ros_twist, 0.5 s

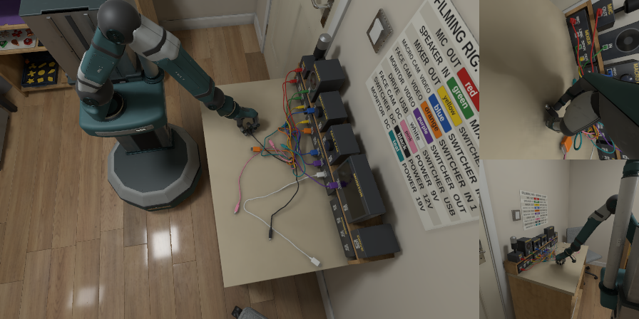R 199 518 15, 42 12 -90, -28 96 0, 8, tips 15 30 124, 16 63 125, 6 44 74. Base. Camera 703 352 996, -37 10 -92, 17 98 4

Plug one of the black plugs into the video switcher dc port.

twist: {linear: {x: 0.000, y: 0.000, z: 0.000}, angular: {x: 0.01, y: 0.00, z: 0.00}}
gripper: {position: 0.001}
thumb: {thumb_x: 0.001, thumb_y: 0.010, thumb_z: -0.001}
index: {index_x: 0.000, index_y: -0.012, index_z: 0.000}
middle: {middle_x: 0.000, middle_y: 0.000, middle_z: 0.000}
cmd_vel: {linear: {x: 0.000, y: 0.000}, angular: {z: 0.000}}
